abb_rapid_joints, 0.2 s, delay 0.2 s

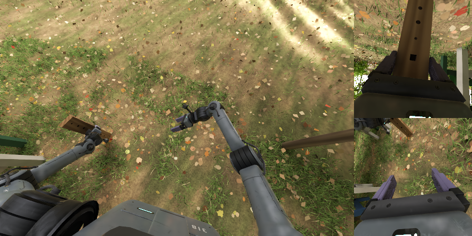R joints 45 3 -52 43 -76 0 -146, 447 86 369, -31 72 -62, 86 -6 -50, 94. L joints -21 58 -29 75 14 -48 110, 270 698 250, 25 71 -66, -94 34 0, 82. Torso joints 20. Base. Head 15 69. Camera 214 14 1127, 35 9 -93, 26 -97 0
T_ROB_R: MoveAbsJ [45.2,3.3,-51.7,43.5,-76.1,-0.2,-146.2], vmax, fine, tool0;
T_ROB_R: g_MoveTo 94.0;
T_ROB_L: MoveAbsJ [-20.8,57.8,-28.5,75.3,14.2,-47.7,110.5], vmax, fine, tool0;
T_ROB_L: g_MoveTo 81.7;
Set_torso [19.9];
Set_base [0.0,0.0,0.0];
Set_head [15.0,68.8];

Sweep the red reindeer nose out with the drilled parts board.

T_ROB_R: MoveAbsJ [45.3,3.2,-51.8,43.3,-76.0,-0.1,-146.3], vmax, fine, tool0;
T_ROB_L: MoveAbsJ [-21.4,57.9,-29.0,76.6,15.6,-48.8,110.1], vmax, fine, tool0;
T_ROB_L: g_MoveTo 71.9;
Set_base [-0.1,0.0,0.0];
